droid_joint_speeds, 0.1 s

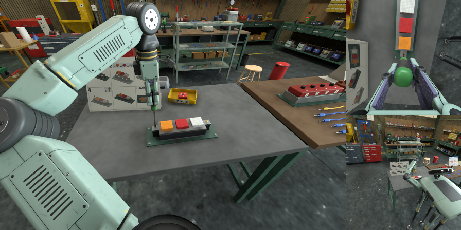R joints -55 111 65 96 65 111 33, 679 19 219, 1 0 -100, -99 -12 -1, 29. Torso joints 617. Base. Head -7 40. Camera 240 -10 496, 76 -9 -64, -11 -99 0

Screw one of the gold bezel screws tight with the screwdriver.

[-0.04, 0.06, 0.03, 0.01, -0.05, -0.04, 2.21, 0.78, -0.004, 0.000, 0.000, 0.00, 0.00, 0.00]
